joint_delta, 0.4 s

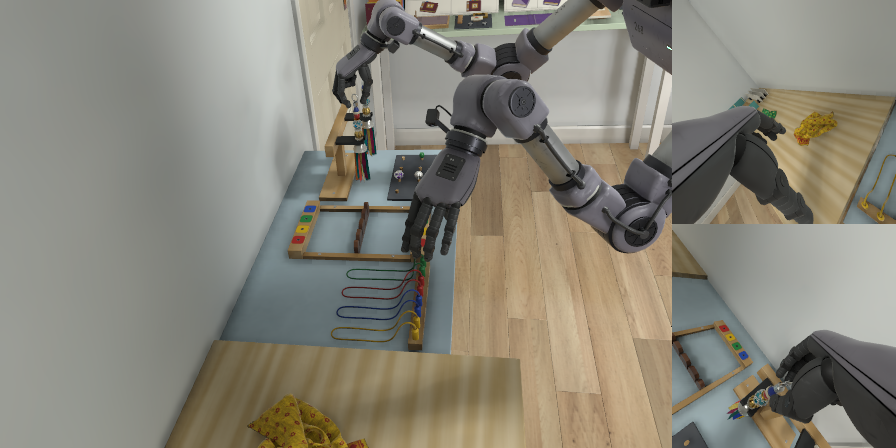R joints 33 21 90 24 -86 -5, 619 -395 276, 0 -1 -100, 99 10 0, 24, tips 15 27 124, 22 66 125, 5 66 125, -11 40 66, -27 38 59. L joints 30 8 115 160 111 -146, 560 266 330, 9 0 -100, -67 -74 -6, 96, tips 15 12 123, 26 -105 124, 5 -106 125, -16 -106 122, -40 -102 103. Torso joints 599. Base. Camera 711 1066 934, 0 -82 -58, -99 8 -11

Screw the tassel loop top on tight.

R582559366769433125501t500500500i500500500m500500500r500500500l500501499 L500500501499500500500 B500500500
